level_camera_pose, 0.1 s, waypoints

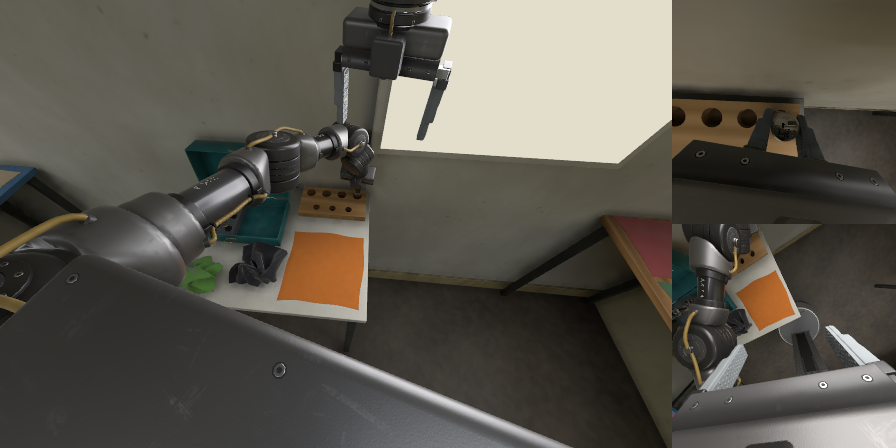R 66 207 330, 0 100 0, 94 0 -34, 110. L 83 649 636, 11 91 40, 96 0 -27, 31. Base. Head 20 55. Camera 741, 0 82 57, 100 0 0
R517552332500600500594500466110 L521662409511591540596500473031 B500500500 E500500

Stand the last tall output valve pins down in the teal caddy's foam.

L521659409511591541597500474028 E501500
